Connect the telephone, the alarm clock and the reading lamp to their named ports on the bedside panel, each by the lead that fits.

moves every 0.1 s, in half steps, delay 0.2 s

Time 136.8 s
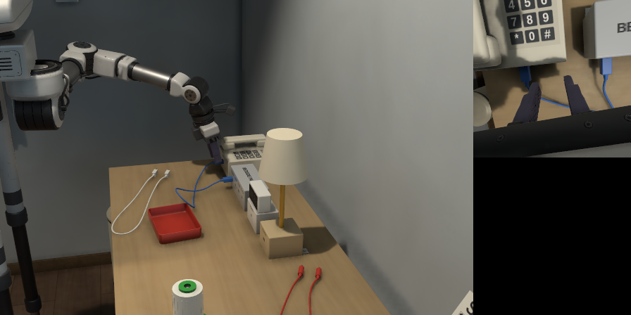C522 R485666656525596510536501407036e385592674

R501492369503466496500e591498482
R501490369503466496500
R501492369503466496500
R501490369504466495500
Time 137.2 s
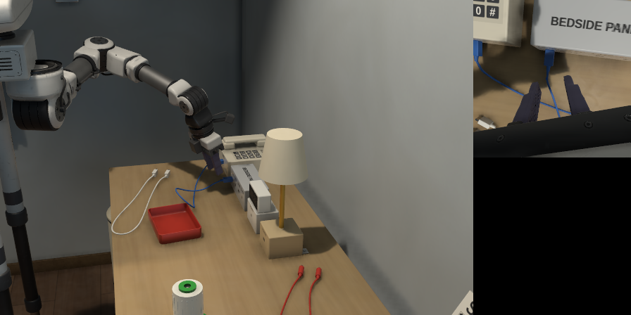C522 R485664629524595518556501417036e401589672

R501490369504466495500
R501490369503466496500
R500492372502466495500
R499494386503470496500
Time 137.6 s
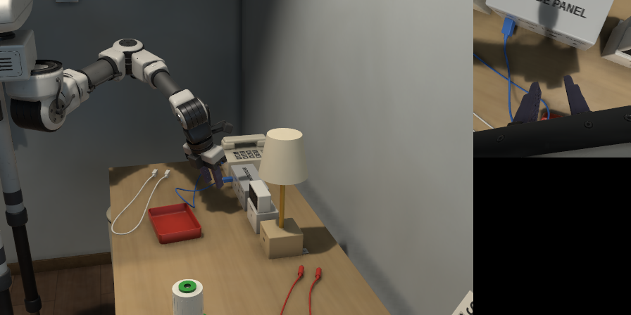C522 R485663603522594526574501433036e425589662

R498494405503474496500e580512426
R500494434501482497500
R499498457499490498500
R501498481500496500500
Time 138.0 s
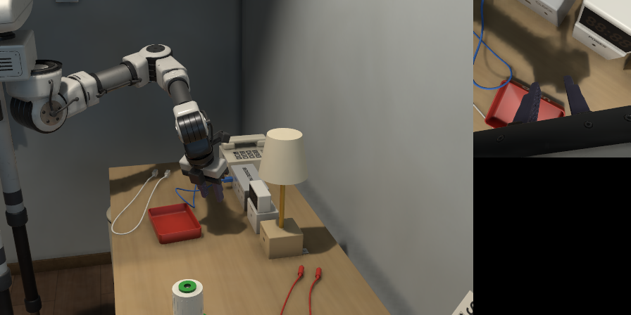C522 R485661582519593532586500448036e446590645

R499500494500498500500
hold
hold
hold
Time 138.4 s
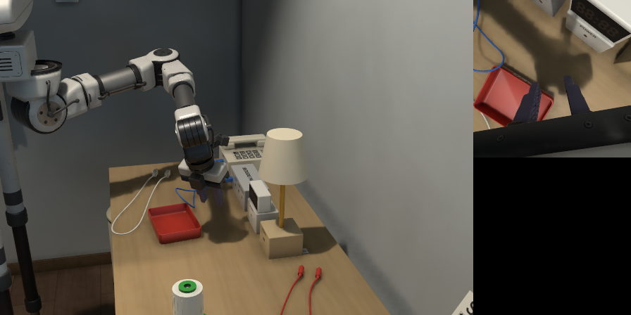C522 R485661575517593533589500455036e451591640

B500499500
B500495500
B500489500
B500482500
B499476500
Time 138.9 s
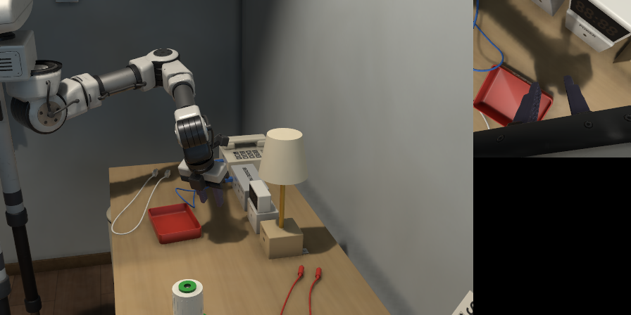C522 R485661574517593533589499455036e451591640

B499471500
B499466499
B500462499
B500459499
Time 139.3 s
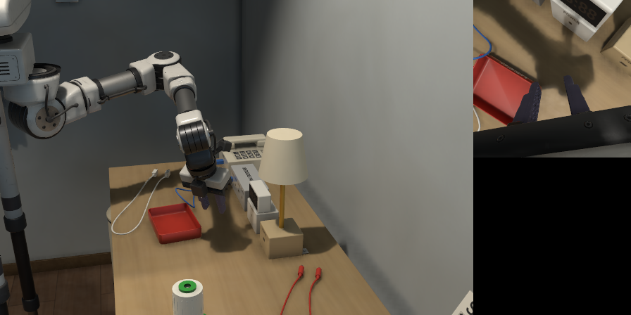C522 R487661566517593533589499454036e452591631

B499457500
B499456500
B499455500
B499455499
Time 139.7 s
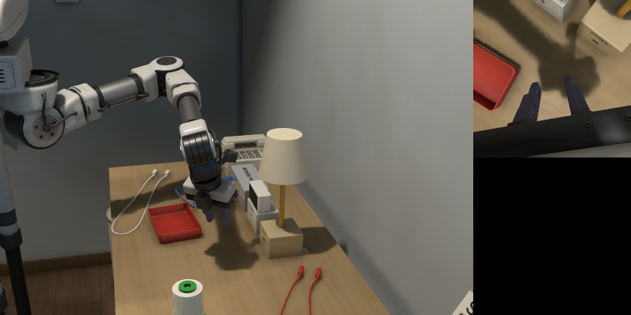C522 R491661549517593533589500454036e456591615

B499456499
B500458499
B500460500
B499464500
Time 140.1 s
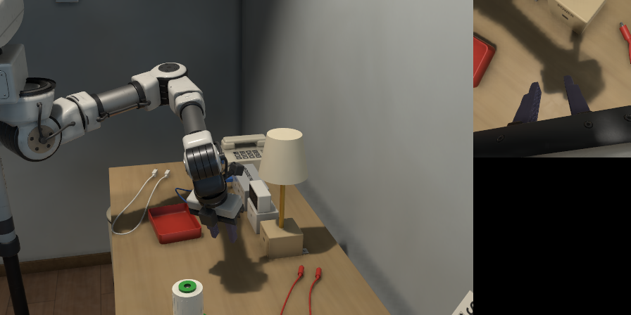C522 R494661529518593533589500454036e460591597

B499469500
B499474500
B500479500
B500485500
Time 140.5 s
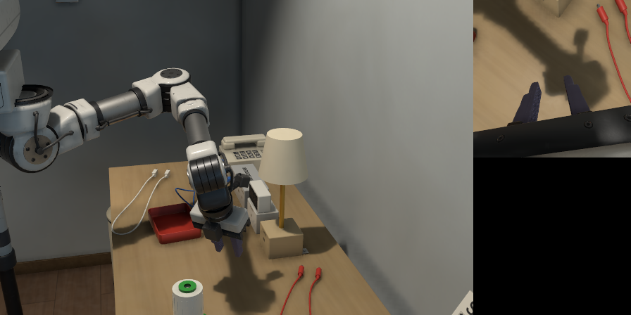C522 R497661515518593533589500454036e463591583

B500491499
hold
hold
hold
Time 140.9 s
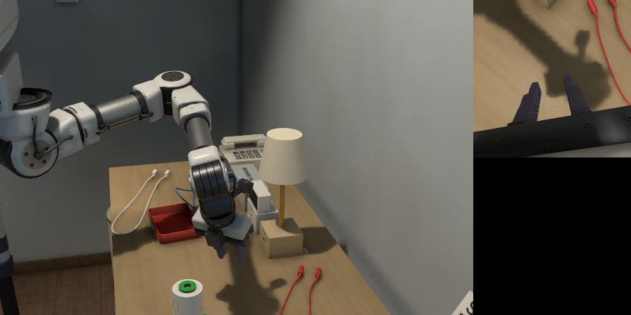C522 R499661510518593533589500454036e464591576

hold
hold
R509502504500498500500
R522504511500496500500
R543510520500490500500
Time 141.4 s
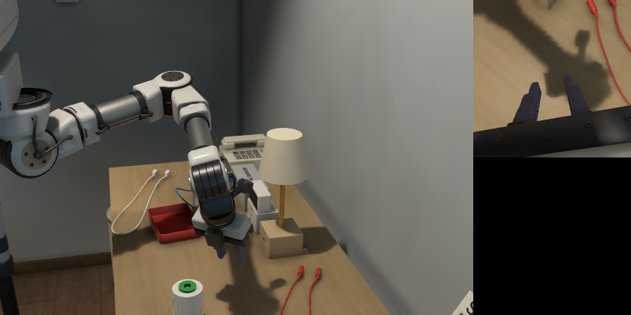C522 R498661510518593533589500454036e464591576

R561514528502486499500
R583520539502480499500
R598522544502478499500
R605524549502476499500
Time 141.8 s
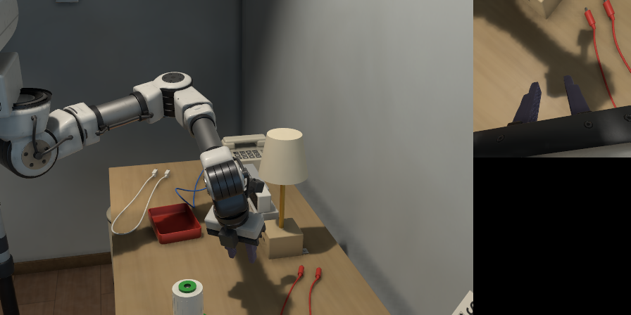C522 R506662514515593534591500460036e464592576

R604522548502476499500
R592522543502478499500
R574520535502482499500
R552514524502488499500
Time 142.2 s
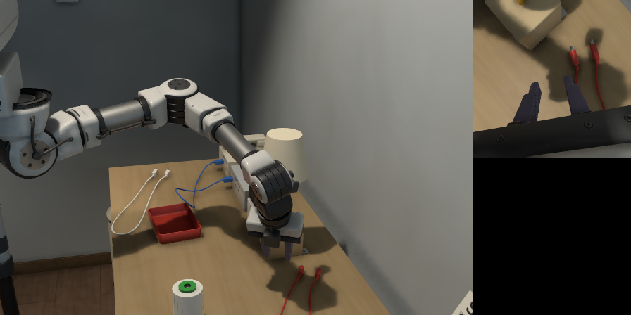C522 R526667523509592537597500475036e468595572

R533510514501494497500
R516504507
hold
R500500500500500500500
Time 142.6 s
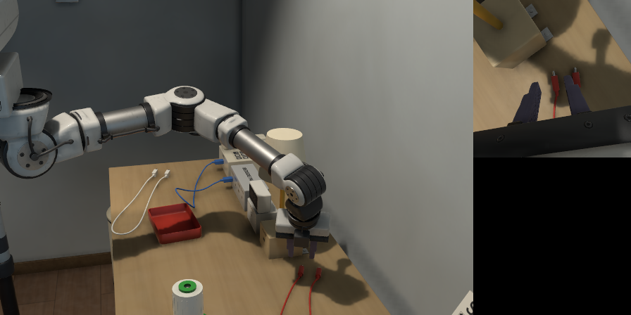C522 R538670528506592539599500484036e471598567

hold
hold
R498510496500502500486e497510504
R497520495500506500500e499518503
R494534494500510500500
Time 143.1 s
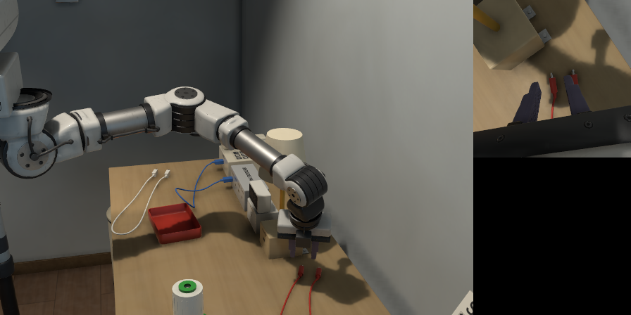C522 R538670528506592539599500485036e471598567

R494542494500510500500
R495542496
R499532498
hold
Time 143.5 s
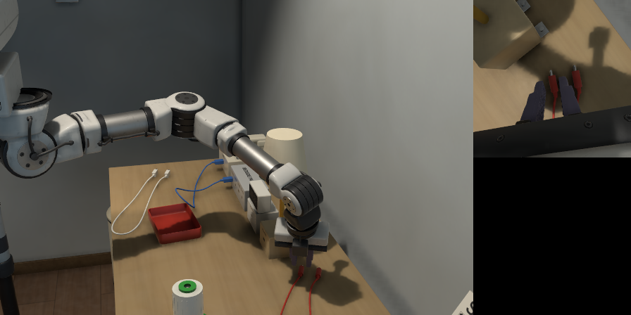C522 R538676527508592538598500479022e471602567

R500506500
hold
R500500500500500500489
hold
hold
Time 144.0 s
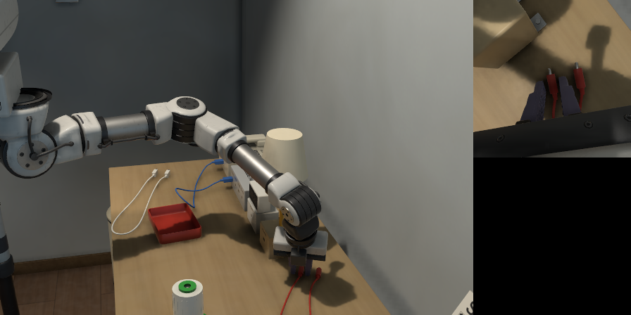C522 R537681527508592538598500479022e471604567

hold
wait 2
R500504500
R500510500
R500512500
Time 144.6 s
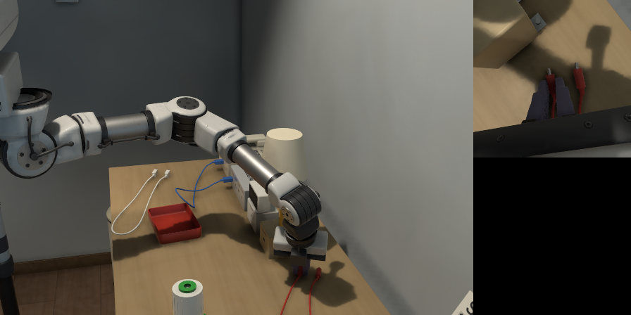C522 R537680527508592538598500479012e471604567

R500512500
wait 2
R500510500498500501494
R500510500498500501494
R500510500498502501494
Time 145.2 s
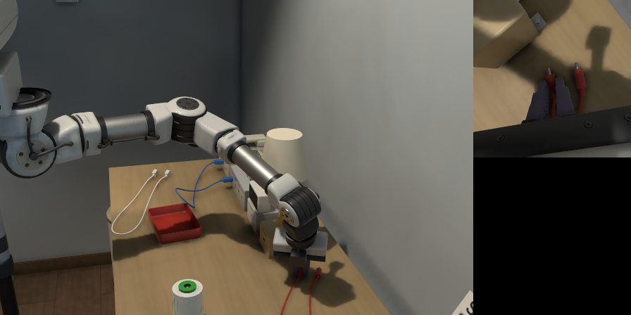C522 R537681527509592539598500479012e472604567

hold
R500510500500500500500
hold
R500504500
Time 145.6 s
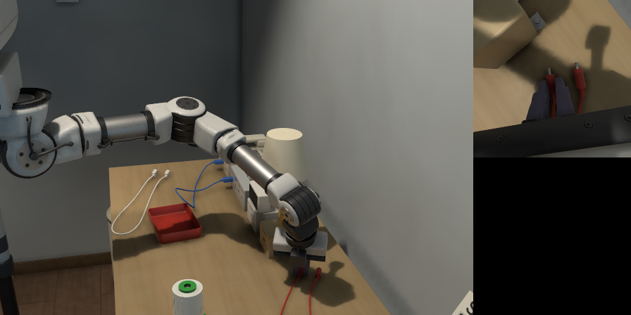C522 R537681527509592538598500478012e471604567

R500492500498502501500
R495470498498508501500
R485442497500514500500
R456440495500524500500
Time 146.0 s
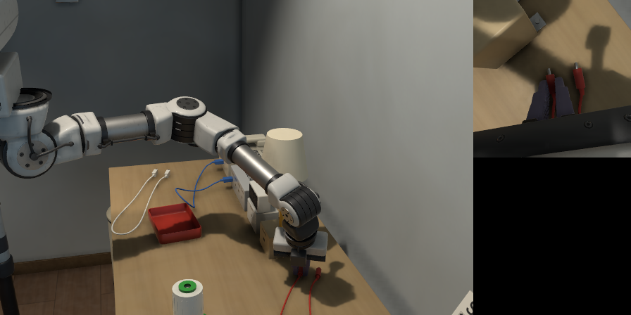C522 R537681527509592538598500478011e471604567

R422464491501536502500
R398488493501546502500
R388500500499550503500e438482573
R401500527498554501500
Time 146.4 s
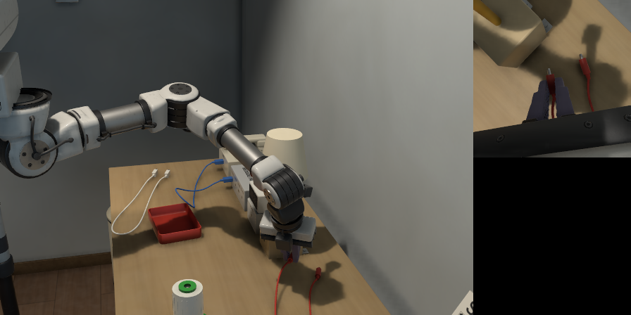C522 R529671526515592536593499463011e466596574

R424502560498556501500
R450502592501554502500
R469504606501550502500
R480504612500548500500e370480570
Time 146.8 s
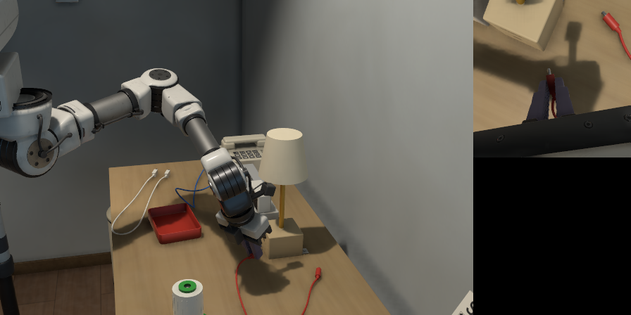C522 R511671529526592530576499435011e451592590

R483502614498546501500e366486560
R482502608498544501500
R484502596500538500500
R488502573502530499500
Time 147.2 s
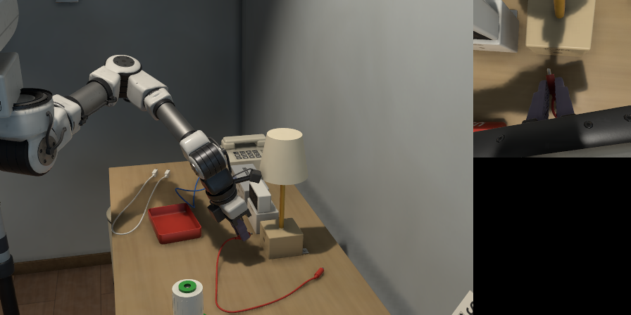C522 R505671553535592518546500411011e426587604

R493500550502520499500
R497500527500512500500
R500500512
hold
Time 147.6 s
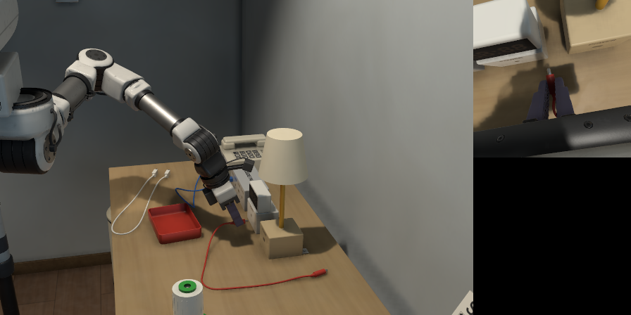C522 R502671568538592510525500403011e409584608

hold
hold
R498500513
R497502527
R496504543
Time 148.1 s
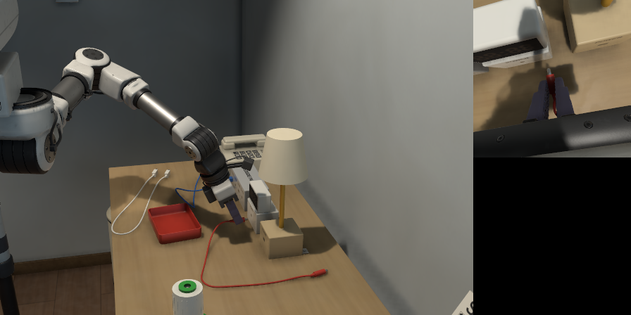C522 R502671570538592509523500403011e408584608

R499508548
R505514538
R511516524
R509512509
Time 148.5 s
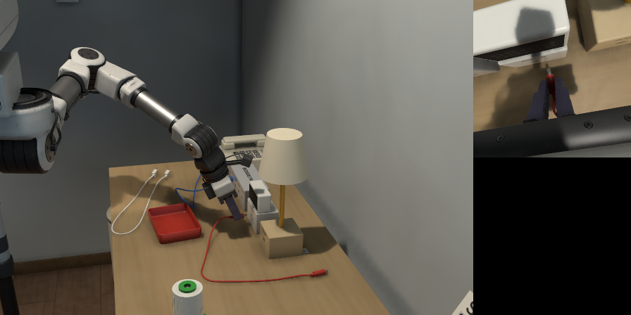C522 R502672577538592509523500403011e404584608

hold
R500500500
hold
hold
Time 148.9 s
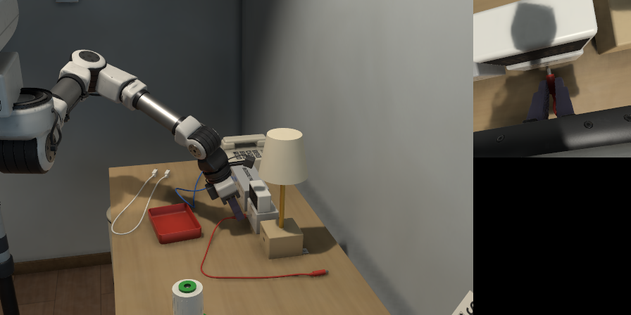C522 R503674580538592509523500403011e405586609

R500500500500502500500
R505500502
R508500502
R513500502501500497500
R513500502
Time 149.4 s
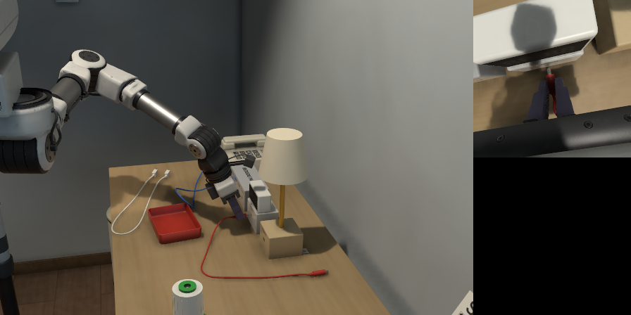C522 R503674580539592509522500403011e405586609

R513500502
R515500503501500497500
R515500503
R518500504
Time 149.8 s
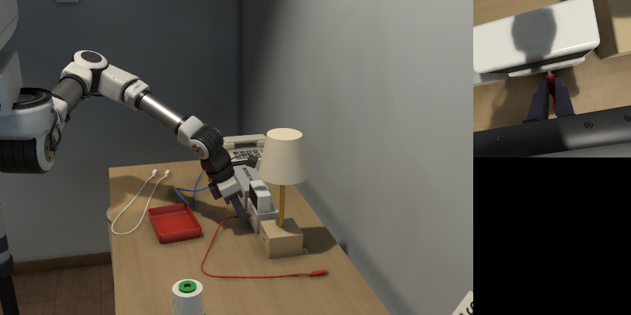C522 R505674581539592509523500403011e406586609

R521500505500500496500
hold
hold
R503500501
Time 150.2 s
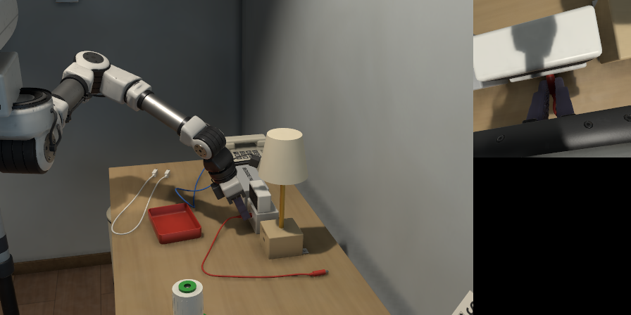C522 R507674581539591509523500403011e407587608

R496500497
R495500498
hold
hold
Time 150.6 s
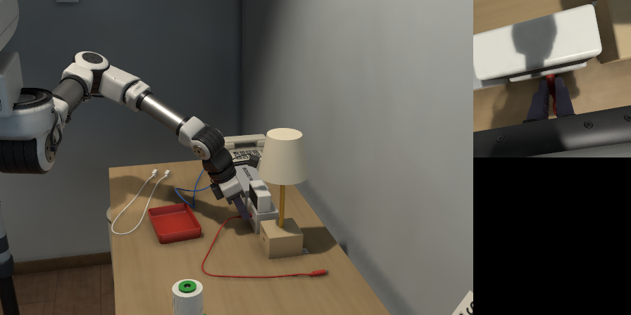C522 R507674581541591510523500403011e407587609

R496498497500500500510
R497498499
hold
hold
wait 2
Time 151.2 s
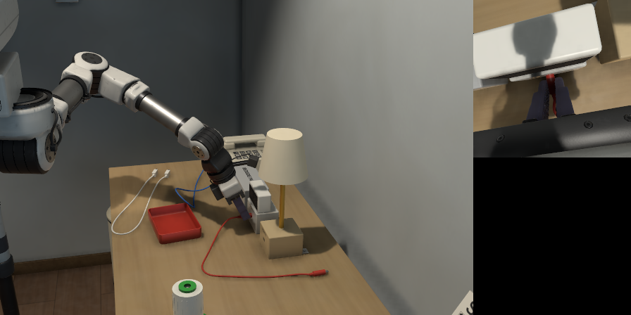C522 R507674581541591509523500403018e406587609

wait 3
R495490498
R486476496500500500515
R461466487
R444464474500498500500e453474498
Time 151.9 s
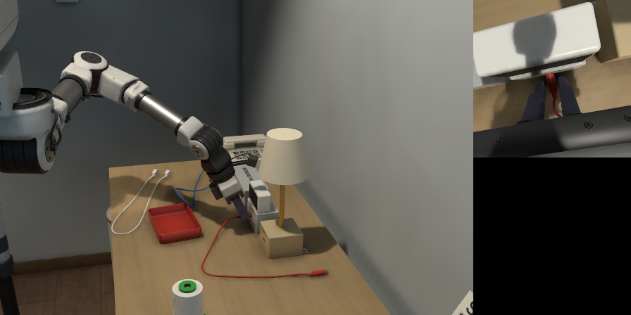C522 R506674581541591509523500403021e406586609

R459476434500496500500
R491488393500494500500
R516498368500494500500
R523498364500494500500
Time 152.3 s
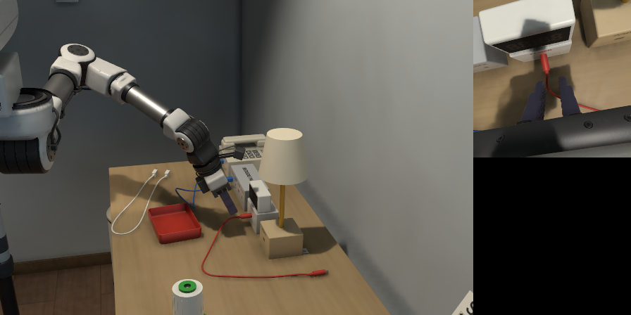C522 R498667575541590510524500403021e399582608

R526498365500494500500
R532500368500492500500
R548506375500492500500
R568510387502494499500
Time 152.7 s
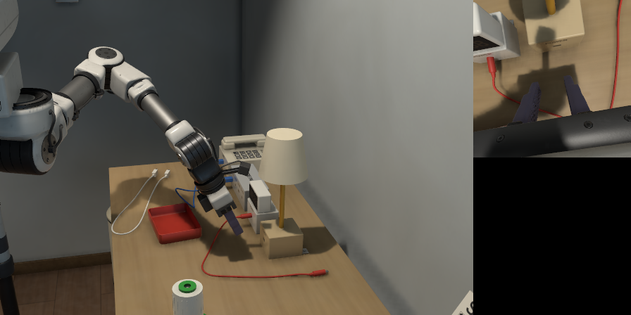C522 R502667548541590512528500404036e421583604

R589516405501494497500e621538426
R605520426499494498500
R618518462499494498500
R625514495500494500500
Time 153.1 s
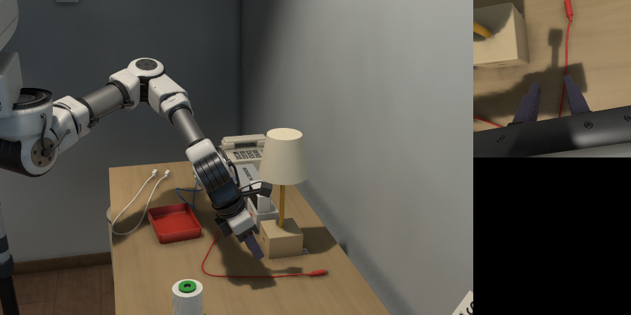C522 R514669525541590515533501406036e448589591

R619512517501494497500
R602510524501496497500
R573508521501498497500
R546506518499498498500
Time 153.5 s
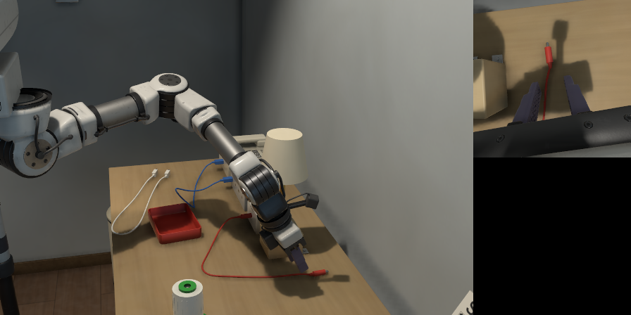C522 R538672521540590517538500407036e461594580

R522504511
hold
hold
hold
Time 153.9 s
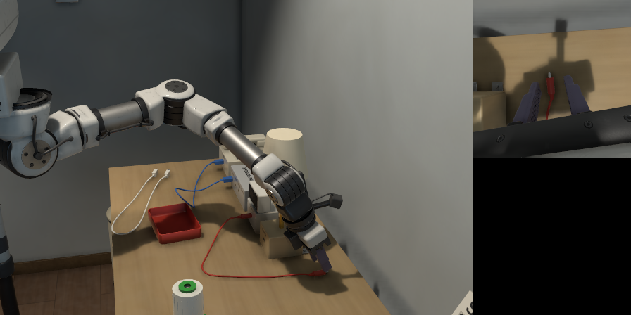C522 R549673524540590517539500408036e465597576

hold
hold
R501500502
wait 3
R496504502501502502485
R493512504501506502500
R493522504500506500500
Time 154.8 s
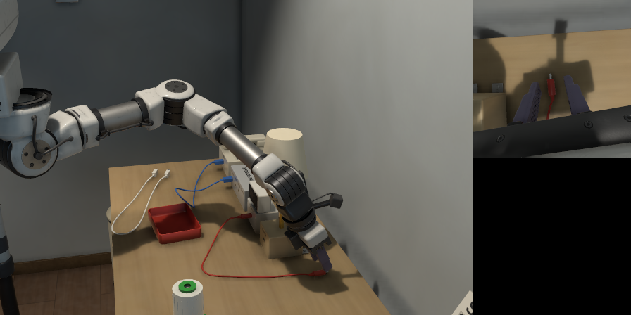C522 R549673525541590517539500408036e464597577

R494530506500504500500
R496528502
R498522501500502500500
hold
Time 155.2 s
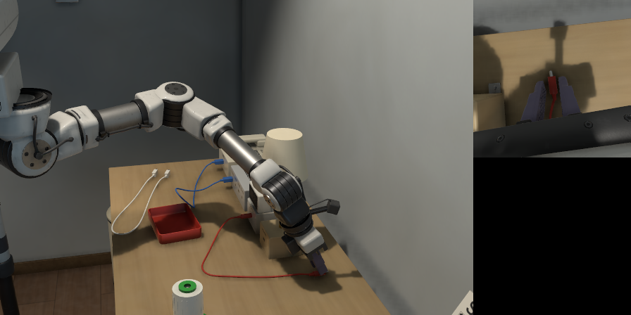C522 R548678526541590516536500407021e464598578

R501504502
hold
R500500500500500500490
hold
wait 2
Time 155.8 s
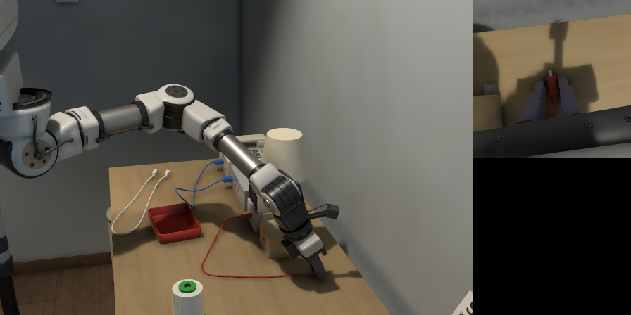C522 R548680526541590515535500406021e464600578

hold
hold
R500504500
R500512500
R500514500
